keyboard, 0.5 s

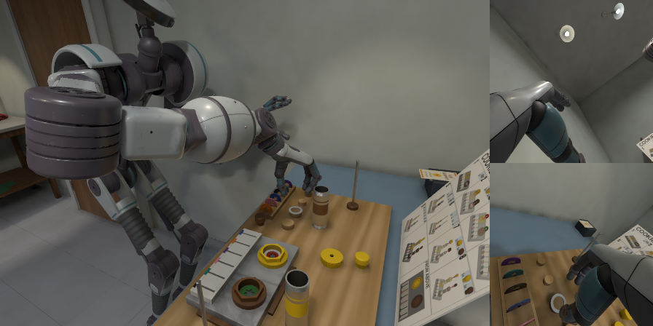R 135 432 762, 2 100 1, 98 -2 19, 53, tips 21 21 154, 34 94 155, 10 95 155. L 144 295 1070, 87 2 -50, 3 100 8, 119, tips 21 14 152, 30 -130 154, 6 -130 154. Base. Camera 543, -2 40 92, 100 5 0

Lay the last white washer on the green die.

R> a1 f23
